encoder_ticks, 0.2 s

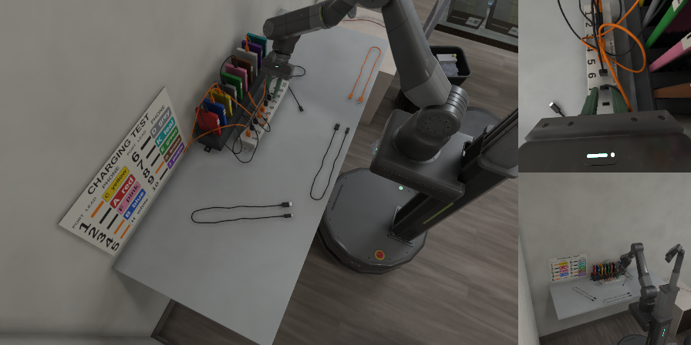R joints 3 51 74 38 63 -115, 605 37 55, 0 55 -84, 100 2 1, 24. Torso joints 485. Base. Camera 289 785 991, 20 -41 -89, -90 -44 0
2087,2632,2886,2477,2767,743,24,485,0,0,2048

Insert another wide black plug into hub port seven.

2090,2616,2880,2452,2785,766,24,485,0,0,2048
